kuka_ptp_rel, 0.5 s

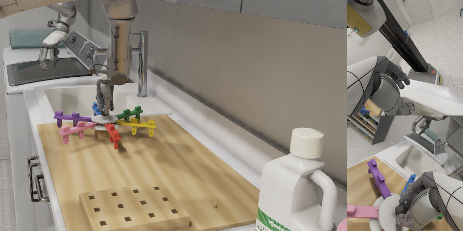R joints 104 36 -131 104 15 9 75, 546 32 117, 0 0 -100, 1 100 0, 21, tips 15 31 134, 25 68 136, 7 68 135, -11 62 131. L joints 84 92 -99 102 135 -87 -121, 444 485 186, 0 0 -100, 73 69 0, 38, tips 14 -23 134, 26 -77 136, 7 -77 136, -11 -43 71. Torso joints 889. Base. Camera 146 -1330 541, 42 86 -30, 90 -42 4

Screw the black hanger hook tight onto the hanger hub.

R: PTP_REL {A1 -5.22, A2 -0.20, A3 9.83, A4 15.57, A5 9.19, A6 -51.34, A7 32.56}
R: GRIP(4.5)
R: SET_thumb({thumb_x 0.7, thumb_y 7.0, thumb_z -2.4})
R: SET_index({index_x -0.3, index_y -3.8, index_z -1.7})
R: SET_middle({middle_x 0.0, middle_y -2.4, middle_z -1.0})
R: SET_ring({ring_x 0.0, ring_y -1.0, ring_z 0.6})
L: PTP_REL {A1 -0.06, A2 -0.07, A3 -0.01, A4 -0.15, A5 0.01, A6 -0.02, A7 -0.12}
